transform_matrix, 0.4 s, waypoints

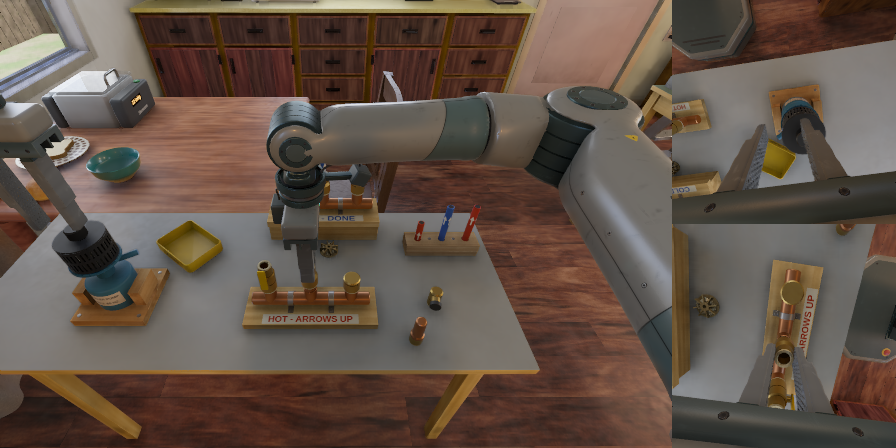R 515 51 123, 0 0 -100, -100 0 0, 24. L 497 410 258, 0 0 -100, 0 100 0, 45. Base. Head 0 43. Camera 138 2 587, 73 0 -69, 0 -100 0
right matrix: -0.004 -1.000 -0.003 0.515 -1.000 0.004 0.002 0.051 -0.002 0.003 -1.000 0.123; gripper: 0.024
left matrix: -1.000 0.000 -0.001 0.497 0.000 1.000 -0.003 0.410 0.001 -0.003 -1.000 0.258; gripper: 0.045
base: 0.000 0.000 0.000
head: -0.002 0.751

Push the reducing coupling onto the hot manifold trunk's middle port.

right matrix: -0.004 -1.000 0.000 0.515 -1.000 0.004 -0.005 0.050 0.005 0.000 -1.000 0.092; gripper: 0.014
left matrix: -1.000 0.001 -0.001 0.496 0.001 1.000 -0.003 0.410 0.001 -0.003 -1.000 0.258
